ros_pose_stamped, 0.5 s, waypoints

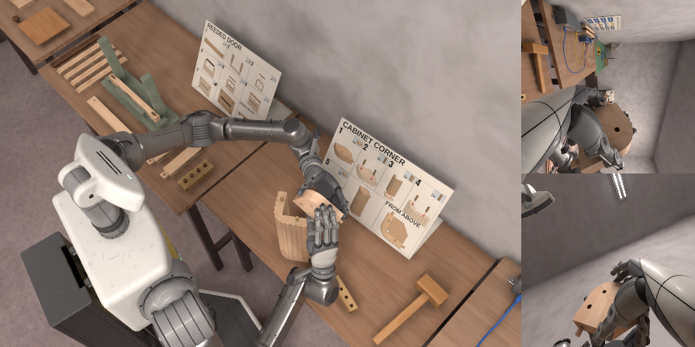R 477 -134 424, 38 84 39, 2 -43 90, 104, tips 9 -6 134, 25 126 127, 6 114 135, -12 111 130. L 506 -124 440, -71 -52 47, -37 85 38, 104, tips 10 2 135, 25 -125 127, 6 -115 134, -12 -113 130. Camera 145 -606 1572, 21 48 -85, 83 -55 -10
right_pose: {position: {x: 0.4774, y: -0.1344, z: 0.4241}, orientation: {x: 0.168, y: 0.526, z: 0.828, w: 0.092}}
right_gripper: {position: 0.1037}
right_thumb: {thumb_x: 0.0093, thumb_y: -0.0059, thumb_z: 0.1342}
right_index: {index_x: 0.0249, index_y: 0.1258, index_z: 0.1267}
right_middle: {middle_x: 0.0060, middle_y: 0.1136, middle_z: 0.1350}
right_ring: {ring_x: -0.0124, ring_y: 0.1115, ring_z: 0.1303}
left_pose: {position: {x: 0.5057, y: -0.1244, z: 0.4401}, orientation: {x: 0.266, y: -0.443, z: 0.080, w: 0.852}}
left_gripper: {position: 0.1037}
left_thumb: {thumb_x: 0.0099, thumb_y: 0.0016, thumb_z: 0.1352}
left_index: {index_x: 0.0248, index_y: -0.1251, index_z: 0.1266}
left_middle: {middle_x: 0.0062, middle_y: -0.1153, middle_z: 0.1343}
left_ring: {ring_x: -0.0120, ring_y: -0.1126, ring_z: 0.1297}

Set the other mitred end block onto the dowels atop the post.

right_pose: {position: {x: 0.4649, y: -0.1427, z: 0.4215}, orientation: {x: 0.168, y: 0.527, z: 0.828, w: 0.092}}
right_thumb: {thumb_x: 0.0090, thumb_y: -0.0089, thumb_z: 0.1322}
right_index: {index_x: 0.0250, index_y: 0.1292, index_z: 0.1238}
right_middle: {middle_x: 0.0062, middle_y: 0.1168, middle_z: 0.1329}
right_ring: {ring_x: -0.0125, ring_y: 0.1146, ring_z: 0.1301}
left_pose: {position: {x: 0.5051, y: -0.1249, z: 0.4404}, orientation: {x: 0.266, y: -0.443, z: 0.079, w: 0.852}}
left_gripper: {position: 0.0905}
left_thumb: {thumb_x: 0.0147, thumb_y: -0.0300, thumb_z: 0.1369}
left_middle: {middle_x: 0.0071, middle_y: -0.0968, middle_z: 0.1354}
left_ring: {ring_x: -0.0110, ring_y: -0.0942, ring_z: 0.1319}
